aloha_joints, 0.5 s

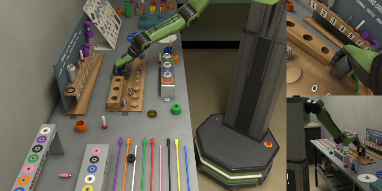R joints 18 27 63 -55 46, 542 -464 26, 0 0 -100, 67 -75 0, 19, tips 15 30 124, 24 64 125, 6 64 125, -10 40 66. Torso joints 815. Base. Camera 1361 427 857, -58 -53 -62, -66 75 -3
[0.312, 0.473, 1.098, -0.961, 0.799, 0.20, 0.015, 0.030, 0.124, 0.024, 0.064, 0.125, 0.006, 0.064, 0.125, -0.010, 0.040, 0.066, 0.815, 0.000, 0.000, 0.000]

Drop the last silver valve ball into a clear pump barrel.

[0.309, 0.473, 1.100, -0.959, 0.801, 0.10, 0.015, 0.035, 0.124, 0.024, 0.060, 0.125, 0.006, 0.059, 0.125, -0.010, 0.040, 0.066, 0.815, 0.000, 0.000, 0.000]
